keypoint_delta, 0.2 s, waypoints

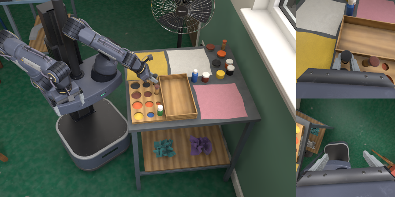R -363 1022 828, 0 100 0, -80 0 -60, 110. L 30 1183 1159, 63 77 12, 19 0 -98, 23. Base. Camera 1238, -1 76 65, 100 1 0

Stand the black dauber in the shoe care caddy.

R500500500500500500500500500 L501506499497501504499501495 B500500500
